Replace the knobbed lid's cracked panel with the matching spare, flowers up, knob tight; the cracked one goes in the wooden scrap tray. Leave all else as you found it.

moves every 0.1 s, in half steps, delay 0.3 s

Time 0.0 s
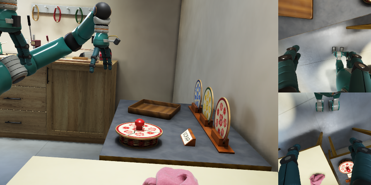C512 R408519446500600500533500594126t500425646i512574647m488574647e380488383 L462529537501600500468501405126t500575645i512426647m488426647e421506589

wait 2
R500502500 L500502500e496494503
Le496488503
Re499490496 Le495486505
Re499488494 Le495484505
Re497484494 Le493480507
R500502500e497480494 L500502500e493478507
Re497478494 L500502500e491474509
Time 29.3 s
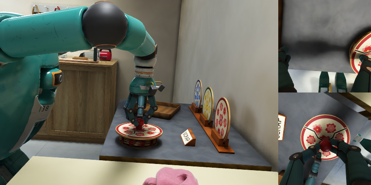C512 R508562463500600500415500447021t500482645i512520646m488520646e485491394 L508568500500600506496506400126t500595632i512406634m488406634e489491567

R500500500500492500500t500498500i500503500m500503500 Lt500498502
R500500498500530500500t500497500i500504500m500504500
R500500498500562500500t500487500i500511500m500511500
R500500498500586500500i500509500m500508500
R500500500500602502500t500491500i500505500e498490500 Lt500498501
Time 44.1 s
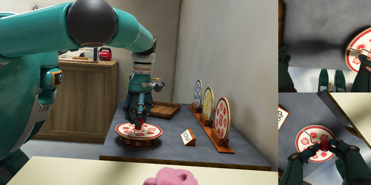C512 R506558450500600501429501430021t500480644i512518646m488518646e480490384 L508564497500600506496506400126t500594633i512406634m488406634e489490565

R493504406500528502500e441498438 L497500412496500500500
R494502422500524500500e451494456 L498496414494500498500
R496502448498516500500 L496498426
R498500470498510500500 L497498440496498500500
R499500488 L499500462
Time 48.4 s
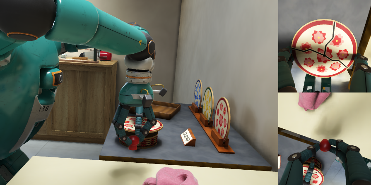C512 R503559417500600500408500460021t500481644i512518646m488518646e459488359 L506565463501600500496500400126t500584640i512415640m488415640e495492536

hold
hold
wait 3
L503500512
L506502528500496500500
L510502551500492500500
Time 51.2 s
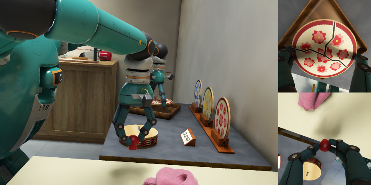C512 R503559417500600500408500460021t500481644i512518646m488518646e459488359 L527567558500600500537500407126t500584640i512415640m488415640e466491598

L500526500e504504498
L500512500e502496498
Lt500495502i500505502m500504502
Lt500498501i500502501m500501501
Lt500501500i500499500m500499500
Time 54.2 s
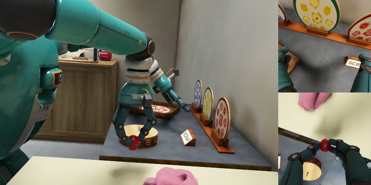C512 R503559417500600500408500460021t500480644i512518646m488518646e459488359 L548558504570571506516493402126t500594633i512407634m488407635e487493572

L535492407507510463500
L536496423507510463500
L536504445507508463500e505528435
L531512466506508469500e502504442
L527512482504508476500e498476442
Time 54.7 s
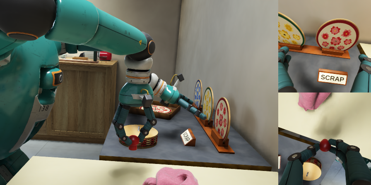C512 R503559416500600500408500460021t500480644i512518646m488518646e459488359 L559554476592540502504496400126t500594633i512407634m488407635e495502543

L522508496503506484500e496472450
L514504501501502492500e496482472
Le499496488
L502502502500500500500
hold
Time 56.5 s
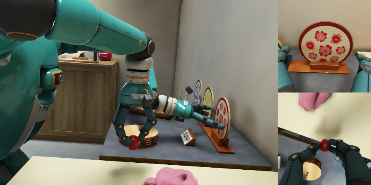C512 R503559417500600500408500460021t500480644i512518646m488518646e459488359 L572558471598520499499500400126t500590635i512409636m488410635e495501528

L510502499
hold
hold
Lt500496503i500503503m500503503
hold
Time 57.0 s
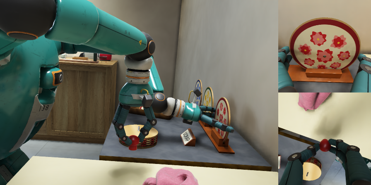C512 R503559417500600500408500460021t500480644i512518646m488518646e459488359 L578559470598520499499500400126t500592634i512410635m488410635e495504525

Lt500495503i500503503m500504503
Lt500496504i500505504m500506504
Lt500496503i500505504m500506504
Lt500495503i500506504
Li500503501m500501500
Lt500493504i500504502m500502501
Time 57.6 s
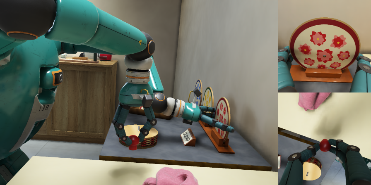C512 R503559417500600500408500460021t500480644i512518646m488518646e459488359 L578559470598520499499500400126t500587638i512413639m488414639e495504525

Lt500490505i500507503m500505502
Lm500506503
Li500508504
L500496500
L502490500t500492504m500506503
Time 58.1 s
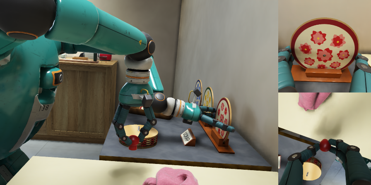C512 R503559417500600500408500460021t500480644i512518646m488518646e459488359 L578559470598520499499500400126t500585640i512414640m488415640e495504525

L502482500
L500476500
L500472502
L500470502
L500474500
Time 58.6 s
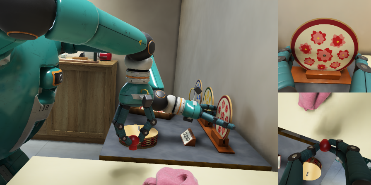C512 R503559417500600500408500460021t500480644i512518646m488518646e459488359 L578557470598520498498500400126t500584640i512415640m488416640e495502526

L500484498
hold
L500498500
hold
hold
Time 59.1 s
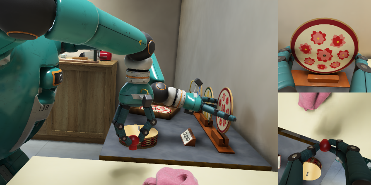C512 R503559417500600500408500460021t500480644i512518646m488518646e459488359 L578550470598520499499500400126t500584640i512415640m488416640e495498527

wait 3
L494498500500500504500
L486496501499498508500
L474494500495496516500
L462496501496494524500t500493503i500509504m500507503
L452494498494494531500
L444496498493494537500e493454515
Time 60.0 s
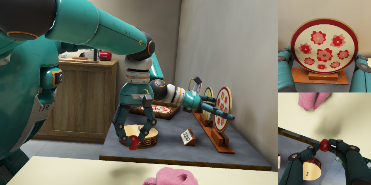C512 R503559417500600500408500460021t500480644i512518646m488518646e459488359 L576550470597524499500499400126t500584640i512415640m488416640e495496528

L440500497493494539500e493458511
L439502493493492537500i500506503e495474510
L439504493495492536500e497484510
L439504493495494536500e497484508
L439508493493494537500e496484506
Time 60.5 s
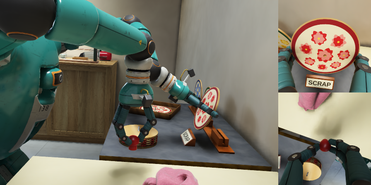C512 R503559417500600500408500460021t500480644i512518646m488518646e459488359 L561550470584554502506494400126t500585639i512416640m488417641e493485532

L441506490493492537500e496486506
L439508491493492539500
L439508493493492539500
L439506493493492537500
L441508492493494537500
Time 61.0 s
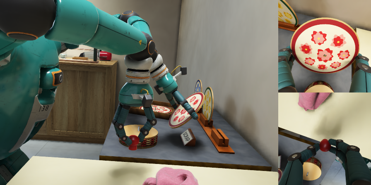C512 R503559417500600500408500460021t500480644i512518646m488518646e459488359 L543553468561579503516492402126t500585639i512416640m488417641e492481535

L441508494495494536500
L441508494495492536500
L441508492493492537500
L441510492493492539500
L443512492493494539500
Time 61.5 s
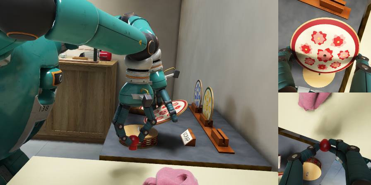C512 R503559417500600500408500460021t500480644i512518646m488518646e459488359 L525555466529596501525493403126t500585639i512416640m488417641e493483537

L447516494493494537500
L458522495494494531500
L472528498496494524500
L484530497497496518500
L494528498499498510500
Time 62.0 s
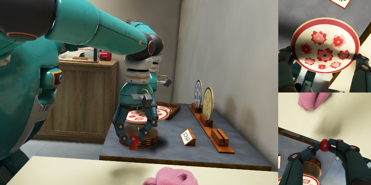C512 R503559417500600500408500460021t500480644i512518646m488518646e459488359 L509559464495600495533497406126t500585639i512416640m488417641e494489539

L500520500498500504500
L500510502
L500504500
Lt500491505m500505503
hold
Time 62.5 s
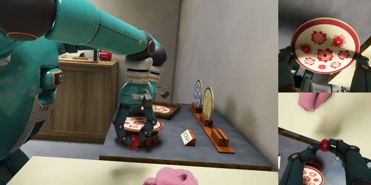C512 R503559417500600500408500460021t500480644i512518646m488518646e459488359 L506565463483598493535499406126t500585639i512416640m488417641e495496539

hold
hold
hold
hold
L500500500500500502500
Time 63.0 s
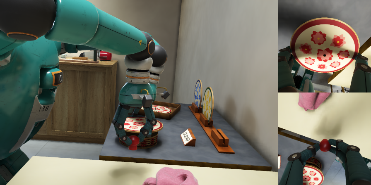C512 R503559417500600500408500460021t500480644i512518646m488518646e459488359 L506566463484598493535499406126t500585640i512415640m488416641e495496539

L500504500
L500510500502500502500
L500516500
L500518500
L500518500
L500514500t500494503i500505503m500504502
L500508500t500498501i500502501m500501501
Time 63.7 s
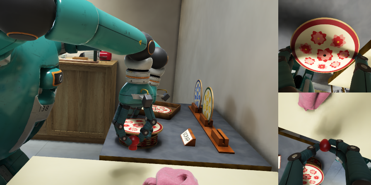C512 R503559417500600500408500460021t500480644i512518646m488518646e459488359 L506568463482598494535500406126t500585640i512415640m488416641e495498538

Lt500501499i500500499m500499499
Lt500502498i500498498m500498498
Lt500503498i500497498m500497498
Lt500504497i500495497m500495497
Lt500508494i500493496m500492495
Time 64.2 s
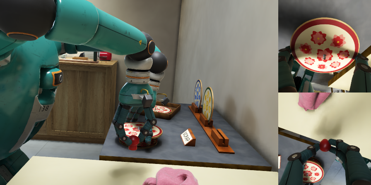C512 R503559417500600500408500460021t500480644i512518646m488518646e459488359 L506571463482598494535500406126t500586639i512414639m488415640e495499538

Li500495496
Lm500496497
hold
L500492500
R500500502 L500484502
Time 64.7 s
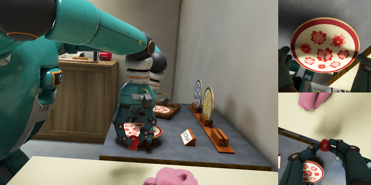C512 R503559417500600500408500460021t500480644i512518646m488518646e459488359 L506571463482598494535500406126t500593633i512408635m488408635e495499538

R501500508 L499474508500502500500
R502498520 L500466520502506498500e497472514
R503496544 L501468542504512494500e494466533
R507496566 L503476564505520492500
R509494588 L504488586505526490500
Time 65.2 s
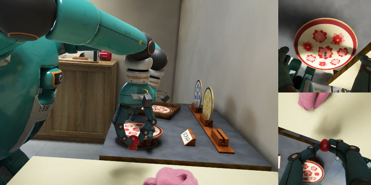C512 R503559417500600500408500460021t500480644i512518646m488518646e459488359 L506567464482598494535500406126t500595632i512407634m488406634e495498539

R510494602 L506496600507532487500
R508494608e560498578 L504502602509532487500
R508492606502502500500e554496584 L503504592507530487500
R509494596e544496577 L501510572505524490500
R508498584 L502518550506516494500
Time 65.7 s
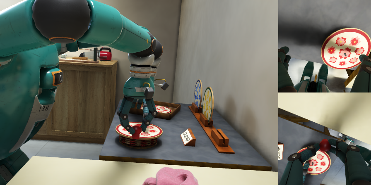C512 R505558437500600500408500460021t500480644i512518646m488518646e472489372 L507562483491600501515503401126t500595632i512407634m488406634e493491554

R505504560 L500524528504508496500
R505504536 L501522510
R503506516500500500500 L500518502
R500506504 L500510498
L500506500
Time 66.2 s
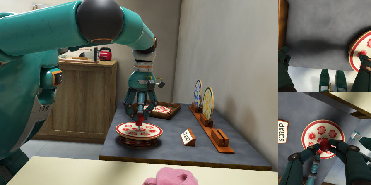C512 R507557461500600500408500461021t500480644i512518646m488518646e483489391 L508566501501600507496507400126t500595632i512407634m488406634e488490567

L500504500t500499501
Lt500498501
hold
hold
R500500500500486500500
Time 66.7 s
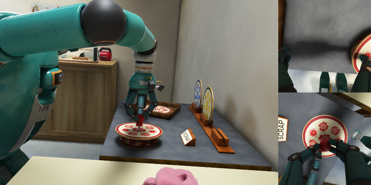C512 R508558463500600500408500461021t500480644i512518646m488518646e484489393 L508568501501600506496506400126t500596631i512407634m488406634e489491568

R500502498500472500500 Lt500498502
R502504498500468500500
R502506500500468500500 Lt500497502
R500506500500468500500
R498506500500468500500e500500500
R498506500500468500500
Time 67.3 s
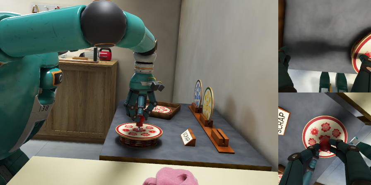C512 R508559463500600500417500444021t500480644i512518646m488518646e484490393 L508568501501600506496506400126t500595632i512407634m488406634e489491568

R500506502500468500500
R500506500500468500500
R500506500502468500500
R500508500502468500500
R500508500500470498500
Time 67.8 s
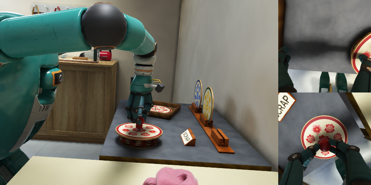C512 R508560463500600500439500421021t500480644i512518646m488518646e484492393 L508568501501600506496506400126t500594632i512407634m488406634e489491568

R500502500500482498500
R500502500500494500500
Lt500499502
hold
hold
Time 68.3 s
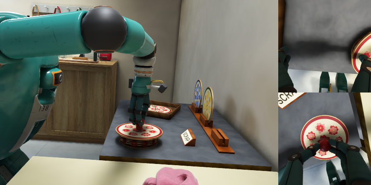C512 R508561463500600500459500409020t500480644i512517646m488518646e485493393 L508568501501600506496506400126t500594632i512407634m488406634e489491568

R500502500500502500500
R500502500500508500500 Lt500498501
R500502500500526500500e498492498 Lt500499500
R500502500500550502500 Lt500499500
R500502498500578502500 Lt500499500
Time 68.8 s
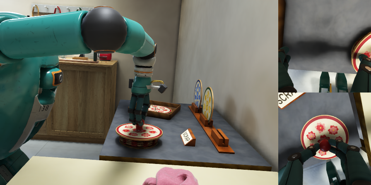C512 R508561463500600500457500410020t500480644i512517645m488518646e485494393 L508568501501600506496506400126t500594633i512407634m488406634e489491568

R500502498500598500500e498490498
R498502498500608500500
R498502500500610502500
R498502500500610502500e500492504
R498502500498610502500
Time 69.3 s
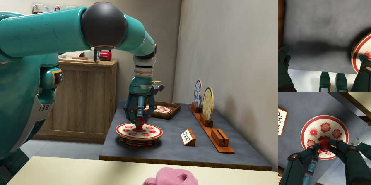C512 R508561463500600500411500455020t500480644i512517645m488518646e484492393 L508568501501600506496507400126t500595632i512407634m488406634e489491568

R498502500498610502500e498486502
R498502500500610500500
R498502500500610500500
R500504500500610502500e498488502
R500504502500610502500
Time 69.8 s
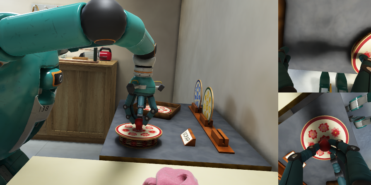C512 R507561463500600500416500555020t500480644i512517645m488518646e484489394 L508568501501600507496507400126t500594632i512407634m488406634e489492568

R500502502500610502500
R500502502500608500500
R500502500500610500500e498486506
R500502500500610502500
R500504502500610502500
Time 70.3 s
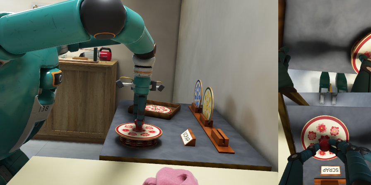C512 R507561463500600500505500600020t500480644i512517645m488518646e484486394 L508568501501600507496507400126t500594632i512407634m488406634e489492568

R502504502500610500500e498484506
R502504500500610500500
R502504500500608502500
R502504500500608502500e499488510
R502504500498610500500 Lt500499501
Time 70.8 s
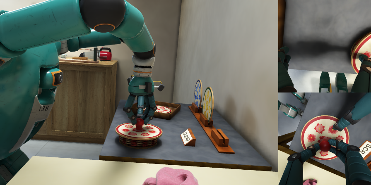C512 R507561463500600500593500536020t500480644i512517645m488518646e483482396 L508568501501600506496507400126t500594632i512407634m488406634e489491568

R502504500498610500500e497482508
R502504500500610502500
R502504498500610502500e497484508 Lt500499501
R502502498500610500500
R502502498500606500500t500523490i500482493m500480492
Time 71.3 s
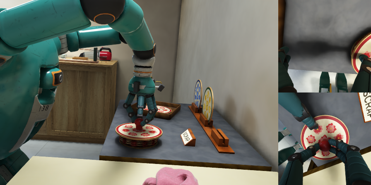C512 R507562463500600500585500447020t500480644i512517645m488518646e483478398 L508568501501600507496507400126t500595632i512407634m488406634e489491568

R502504498500590502500t500508497i500494498m500493498e497484510
R502504498500568502500t500499500i500501500m500501500
R500504500498536500500t500498500i500502500m500502500
R500504500500506500500t500498500i500503500m500503500
R500502500500474500500t500497500i500504500m500504500
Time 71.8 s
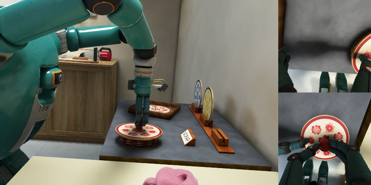C512 R508561463500600501507501400022t500479645i512518646m488518646e481474400 L508568501501600507496507400126t500595632i512407634m488406634e489491568

R498500500500446500500t500489500i500512500m500513500
R498500502500418500500t500489500m500511500
R498500500502398500500t500494501i500508501e503516492
R500500500502392498500
R500498498500392498500
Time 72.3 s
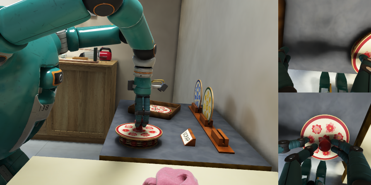C512 R507562463500600500526500403039t500471645i512526646m488527646e482474400 L508568501501600506496506400126t500595632i512407634m488406634e489491568

R500498498500392500500e503516492
R500502498500390500500
R500502500502390500500e501512492
R500502498500390500500
R500498498500390498500
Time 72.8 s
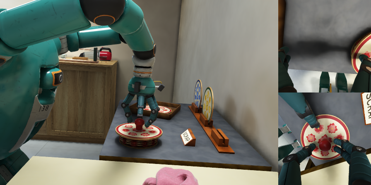C512 R507562463500600500596500472048t500467646i512532647m488532646e483479397 L508568501501600507496507400126t500595632i512407634m488406634e489491568

R500500500502392500500e502512494
R502500500500392500500
R502500500500390498500
R500500500500390500500e501514492
R500502498500390500500
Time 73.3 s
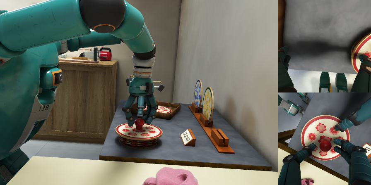C512 R507562462500600500573500569048t500467646i512532647m488532646e483483395 L508568501501600506496507400126t500595632i512407634m488406634e489491568

R502500500502392498500e502512498
R504498500502392498500
R502500500500390500500e502510500
R500502502500390500500
R500500504500390498500e502508500
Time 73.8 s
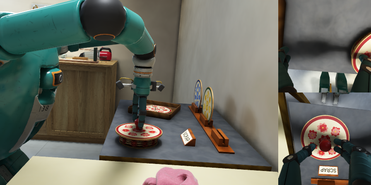C512 R508562462500600501477500597048t500467646i512532647m488532646e484487394 L508568501501600507496507400126t500595632i512407634m488406634e489491568

R502502502500390498500
R502500500500390500500e502508502 Lt500498501
R500500502500392500500 Lt500498501
R500500502502390498500 Lt500498500
R498502502500390500500t500505500i500496500m500496500e502510500
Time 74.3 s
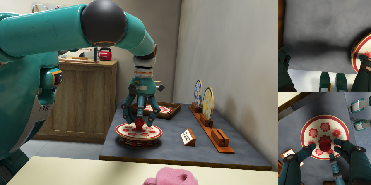C512 R508562463500600500404500529048t500467646i512532647m488532646e484490394 L508568501501600506496506400126t500595632i512407634m488406634e489492568

R500500502500390498500i500495500
R500498502502394498500t500505500i500495500m500495500e500504498
R500500500500410500500t500506500i500495500m500496500
R498500500500430500500t500505500i500495500m500496500
R498502500500462500500t500505500i500495500m500496500 Lt500499502
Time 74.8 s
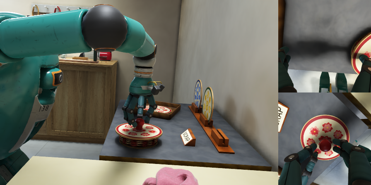C512 R508562463500600500433500425039t500472646i512527647m488529646e485493393 L508568501501600506496507400126t500594631i512407634m488406634e489491568

R500500500500488500500t500505500i500495500m500496500
Rt500505500i500495500m500496500
Rt500501500i500495500m500496501
Ri500500499m500496501 Lt500499501
Rt500499499i500500499m500495500
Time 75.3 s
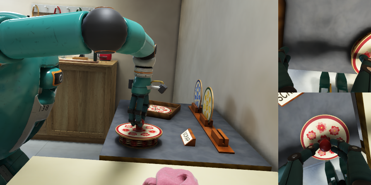C512 R508562463500600500462500408027t500478646i512522647m488523646e485494393 L508568501501600506496506400126t500594632i512407634m488406634e489491568

R500500500500504500500t500502499i500498499m500499499
R502500500500528500500t500515495i500489497m500491497
R502500500500556500500t500525490i500481494m500483494e498490498 L500500500
R502500498500582500500t500525489i500481493m500481493
R500500498500600500500
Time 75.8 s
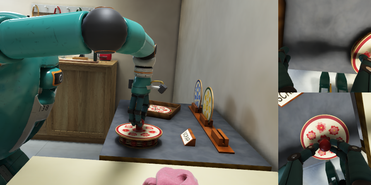C512 R507562463500600500458500409026t500478646i512521646m488520647e485494393 L508568501501600507496507400126t500594633i512407634m488406634e489491568

R500500498500608500500t500525488i500480492m500480492e498488500
R500500498500610502500t500528486i500478491m500478491
R500500500500610502500t500530484i500475490m500476490
R500500500498610502500t500532483i500474489m500474489e500490506
R500500500498610502500t500531483
